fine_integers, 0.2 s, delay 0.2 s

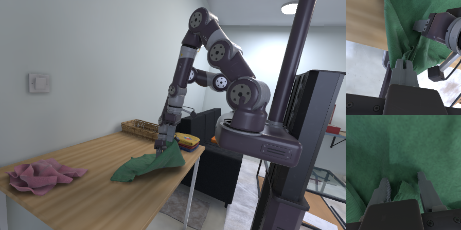R 393 22 37, -18 29 -94, -14 -95 -26, 49. L 343 76 205, 0 0 -100, 9 -100 0, 4. Base. Camera 70 758 463, 37 -91 -19, -91 -40 14
39337,2200,3693,-28422,1654,2820,4885,34295,7566,20514,-31386,-1350,-35,352,0,0,0

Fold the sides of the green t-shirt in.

39351,2172,3641,-28424,1656,2835,3485,34283,7566,20529,-31381,-1345,-33,366,5,4,0
